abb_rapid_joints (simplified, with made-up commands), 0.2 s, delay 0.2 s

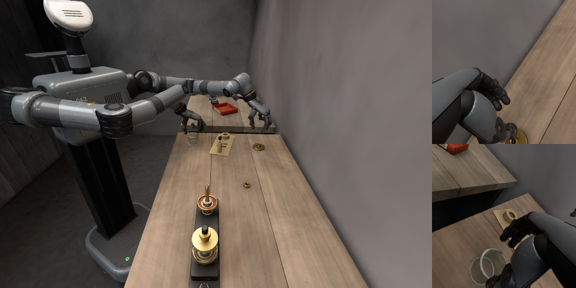R joints 91 -6 -73 81 -127 67 -122, 297 340 78, 1 1 -100, 61 79 2, 64, tips 17 7 124, 27 87 125, 6 87 125, -13 40 66. L joints 22 74 -12 103 59 -69 31, 614 440 148, 2 1 -100, -99 -12 -2, 31, tips 17 -23 123, 26 -70 125, 6 -71 124, -13 -40 66. Torso joints 633. Base. Camera 890 -379 564, -45 72 -52, 84 54 2
T_ROB_R: MoveAbsJ [90.8,-5.6,-73.1,81.4,-127.2,67.1,-122.3], v10, fine, tool0;
T_ROB_R: g_MoveTo 63.6;
T_ROB_R: Set_thumb [17.0,6.9,123.9];
T_ROB_R: Set_index [27.2,87.1,124.8];
T_ROB_R: Set_middle [5.6,87.0,124.6];
T_ROB_R: Set_ring [-13.1,39.9,66.3];
T_ROB_L: MoveAbsJ [22.3,73.9,-12.2,103.1,59.2,-69.3,31.3], v10, fine, tool0;
T_ROB_L: g_MoveTo 31.3;
T_ROB_L: Set_thumb [16.6,-22.8,123.4];
T_ROB_L: Set_index [25.7,-70.5,124.7];
T_ROB_L: Set_middle [5.6,-70.6,124.4];
T_ROB_L: Set_ring [-13.1,-40.5,66.4];
Set_torso [633.2];
Set_base [0.0,0.0,0.0];

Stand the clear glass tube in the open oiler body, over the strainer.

T_ROB_R: MoveAbsJ [89.9,-5.5,-72.9,81.7,-127.8,67.4,-122.5], v20, fine, tool0;
T_ROB_R: g_MoveTo 63.8;
T_ROB_R: Set_thumb [17.1,6.6,123.9];
T_ROB_R: Set_index [27.2,87.5,124.8];
T_ROB_R: Set_middle [5.6,87.4,124.6];
T_ROB_R: Set_ring [-13.0,39.9,67.0];
T_ROB_L: MoveAbsJ [19.7,75.1,-9.9,96.2,60.1,-66.6,28.2], v150, fine, tool0;
T_ROB_L: g_MoveTo 31.7;
T_ROB_L: Set_thumb [16.4,-22.3,123.4];
T_ROB_L: Set_index [25.6,-70.6,124.7];
T_ROB_L: Set_middle [5.6,-70.2,124.3];
T_ROB_L: Set_ring [-13.2,-40.5,66.2];
Set_torso [635.4];
